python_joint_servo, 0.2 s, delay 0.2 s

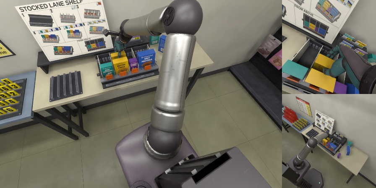R joints 35 42 34 87 -20 28 17, 643 -57 105, -11 26 -96, 97 -18 -16, 43, tips 15 17 125, 23 76 125, 6 75 126, -10 41 61, -21 40 55. Torso joints 704. Base. Camera 3 121 694, 45 -24 -86, -47 -88 0
arm.servo_j([0.614, 0.735, 0.598, 1.521, -0.352, 0.496, 0.304])
arm.gripper.move(0.043)
arm.move_thumb(0.015, 0.017, 0.125)
arm.move_index(0.023, 0.076, 0.125)
arm.move_middle(0.006, 0.075, 0.126)
arm.move_ring(-0.010, 0.041, 0.061)
arm.move_little(-0.021, 0.040, 0.055)
torso.move(0.704)
base.move(0.000, 0.000, 0.000)

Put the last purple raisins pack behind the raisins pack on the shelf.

arm.servo_j([0.626, 0.705, 0.612, 1.531, -0.339, 0.517, 0.300])
arm.move_thumb(0.015, 0.018, 0.125)
arm.move_middle(0.006, 0.076, 0.126)
arm.move_ring(-0.010, 0.041, 0.065)
arm.move_little(-0.022, 0.040, 0.059)
